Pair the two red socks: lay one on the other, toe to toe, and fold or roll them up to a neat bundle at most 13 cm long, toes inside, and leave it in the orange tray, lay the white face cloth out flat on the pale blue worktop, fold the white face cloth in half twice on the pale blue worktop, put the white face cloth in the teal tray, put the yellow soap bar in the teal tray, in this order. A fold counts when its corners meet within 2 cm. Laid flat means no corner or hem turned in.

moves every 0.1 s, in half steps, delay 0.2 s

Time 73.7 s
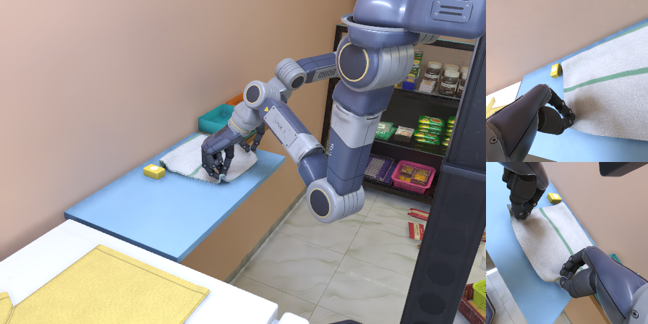C527 R516643559507600499400507505000t516540623i524556625m506555624r490543556l478542551e601587606 L495643519507600500600493495000t512463625i521458623m505447626r490457556l478458551e558622458

R523502488500500509500 L520502487500500509500
R528500485500500504500 L522500486501500506500
R526500486500500504500 L522500486
R518500490 L515500490501500502500
hold
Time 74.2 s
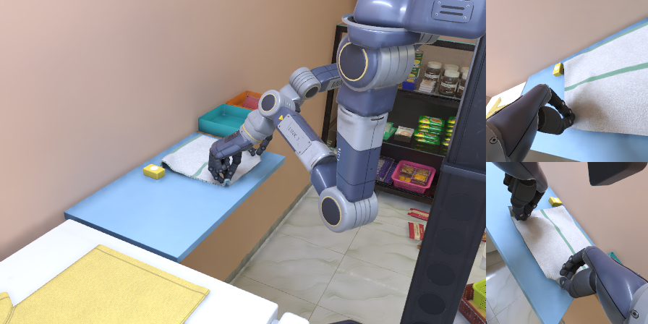C527 R521645556497600500400497505000t516540623i524556625m506555624r490543556l478542551e611592603 L499645517497600501600503495000t512462625i521458623m505447626r490457556l478458551e563622450

hold
hold
hold
L501500497
R503498501 L501502497
hold
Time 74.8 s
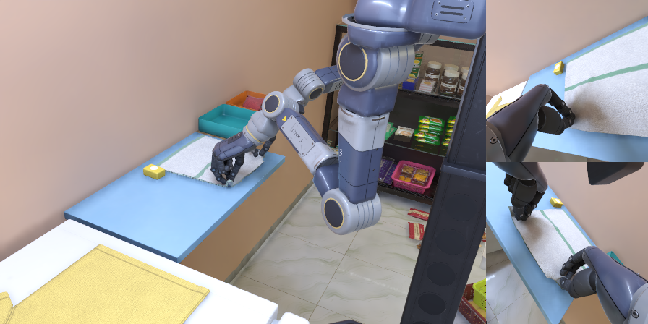C527 R522645556496600500400496505000t516540623i524556625m506555624r490543556l478542551e613593603 L500645516497600501600503495000t512462625i521458623m505447626r490457556l478458551e564622449

hold
hold
R502500499t500511496i499494498m500496498r500500501l500500501 L503500496498498501500t505483494i501500500m500508495r500500501
R504500498t499500499i499503499m500504499r500499502 L503500496498496501500t504496498i502489503m501498498r500500503l500500502
R505500497t499487501i500512500m500512501r500499505l501499504 L504502495500494500500t503510500i503477504m501486499r500502507l501503505
R505500497t499483501i500514500m500515501r500498505l501498505 L504500495502494499500t502516500i502475503m500483499r500503508l501502505
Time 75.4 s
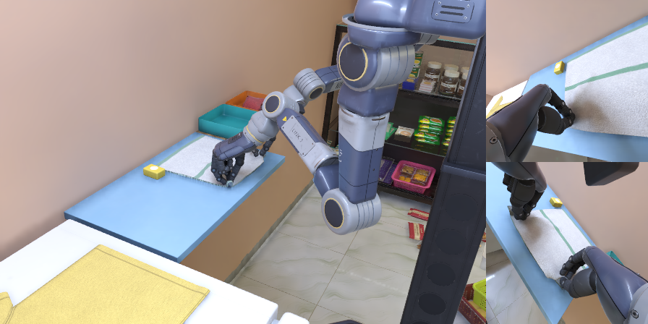C527 R522645556496600500400496505001t516540623i524556625m506555624r490543556l478542551e614593603 L501645516497600500600503496000t512462625i522458623m506447626r490457556l478458551e564622449

R505498497t499483502i500513501 L503500494500496500500t502518500i502477500m500484499r500502506l500501503
R506498499t499491501i500506501r500500502 L503500494501494502500t501515500i500479498m500489500r500501503l500500502
R508500498i500502500r500500502l500500502 L505500493501494502500t500504500i499485497m500494499r500500502l500500502
R508500498501500502500t500499500r500500502 L505500493500494500500t500499500i499489498
R508500498r500500502l500500502 L504500491498494501500i499494499m500501500l500500502
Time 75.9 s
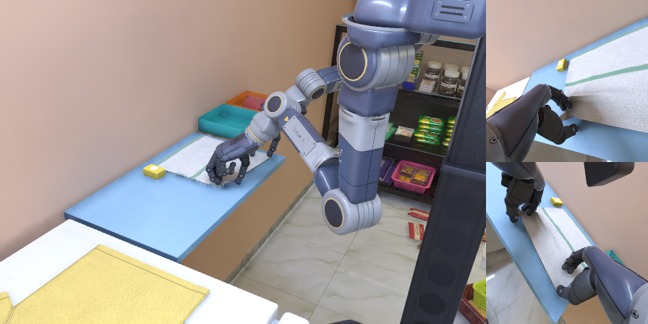C527 R524645556496600500400496505033t515523624i524571626m506571625r490541562l478540556e615593603 L501645514496600501600504502037t516480624i524429624m506426625r490460565l478461557e564622448

R507500496r500500502 L503500494499496503500t500498500i500503502m500504501
R507500496t500499500 L503500494501496502500i500507502
R506500499501500502500l501500501 L505500493500494500500i501508502
Rr500499501 L504500495500496500500m500502500
Rl501499501 Lt500495499i500499500m500503499
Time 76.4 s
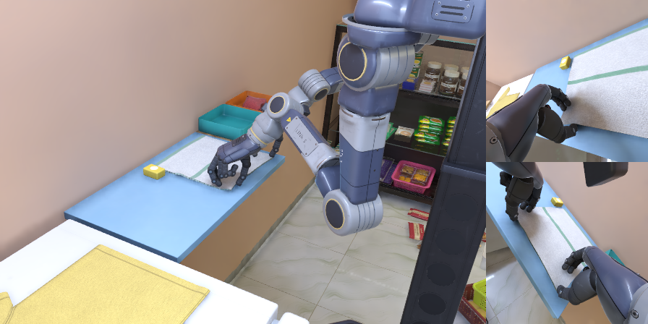C527 R526645556495600500400495505033t515523624i524571625m506571625r490541565l478540559e617593603 L502646513495600500600505506036t515477624i523425625m506428625r490460566l478461559e564622448

Lt500488498i499502499m500506498r500500497l501500498
Lt501484497i499505499m500508498
Lt501489497r500500497l501499497
R502498499t500501500i500498500m500498500 L501498497t500495499r500500497
R502476499t500502500i500499500m500499500e495486512 L501476497t500495499i500504500m500504500r500500497l501500498
